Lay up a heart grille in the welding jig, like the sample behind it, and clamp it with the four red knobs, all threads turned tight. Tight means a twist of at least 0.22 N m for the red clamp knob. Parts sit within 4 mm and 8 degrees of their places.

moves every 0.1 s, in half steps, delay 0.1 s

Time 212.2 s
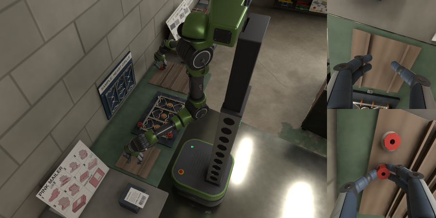C550 R482847655506600499600494493018t500484644i512520646m488519646e539737601 L443834431500600500403500526041t500530645i512471647m488471647e534754462

R500500500
R500492500
R501480497
R507462486500496500500
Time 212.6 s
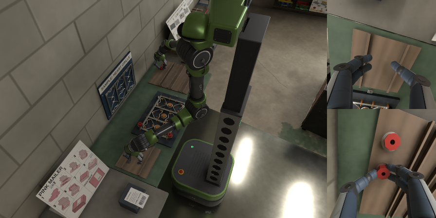C550 R482846655506600499600494493018t500484645i512520647m488519646e539737601 L443834431500600500403500526041t500530645i512471647m488471647e534754462

R514448467500492500500
R529446438500484500500t500521491i500481493m500484494
R540456409500476500500t500523489i500479492m500481492
R553474381500468500500t500526487i500477491m500479491
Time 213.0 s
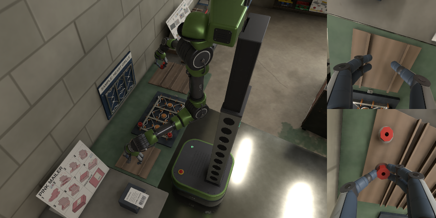C550 R485837649506600500600494499018t500484645i512520647m488519646e547745590 L443834431500600500403500526041t500530645i512471647m488471647e534754462

R560488362500462500500t500527486i500476490m500478490
R564498352500460500500
R565500349500458500500
R565502349500458500500
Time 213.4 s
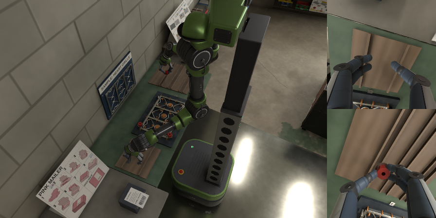C550 R495835625506600502598494521017t500485644i512519646m488519646e562753569 L443834431500600500403500526041t500530645i512471647m488471647e534754462

R566502351498458501500
R566502351497460499500
R564502352497460499500
R563502350499460498500
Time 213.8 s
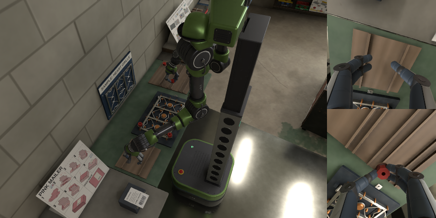C550 R506835599505600503589494544017t500485644i512519646m488519646e579754552 L443834431500600500403500526041t500530645i512471647m488471647e534754462

R564502352500458500500
R566502351498458501500
R565502354498460501500
R561504360498462501500
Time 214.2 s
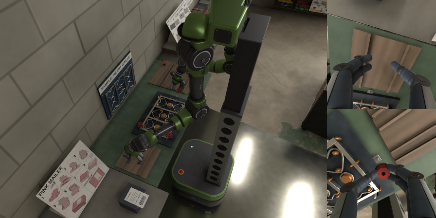C550 R517835573505600505575493565017t500485644i512519646m488519646e597750544 L443834431500600500403500526041t500530645i512471647m488471647e534754462

R557504370498464501500
R546506395497470499500t500526487
R533510423497478499500
R518518454
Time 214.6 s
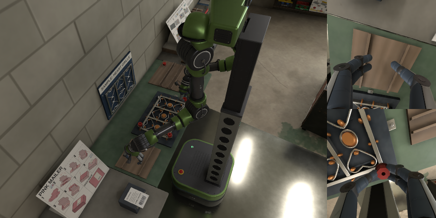C550 R527835551504600506560493580017t500485645i512519646m488519646e613745552 L443834431500600500403500526041t500530645i512471647m488471647e534754462

R509522476
R503518492498498501500t500521491i500480492m500482492
Rt500518493i500482494m500484494
hold
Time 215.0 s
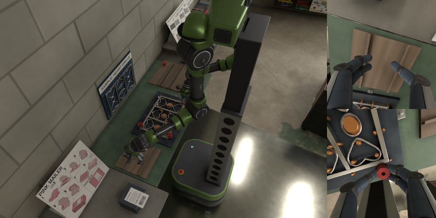C550 R528838547504600505557494582017t500484645i512519646m488519646e614745557 L443834431500600500403500526041t500530645i512471647m488471647e534754462

hold
R499504498501502502500
R498506496502502504500
R498510496503500505500
